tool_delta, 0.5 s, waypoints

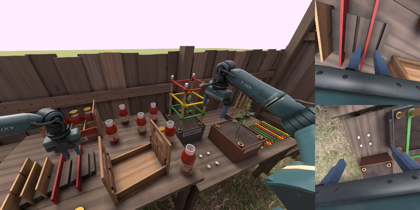R 291 299 468, 0 100 -1, -34 1 94, 110. L -391 439 308, -1 100 0, 86 1 51, 30. Base. Camera 563, 0 50 87, 100 0 0

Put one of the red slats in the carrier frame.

R500500500 L499500574500500500497 B500500500
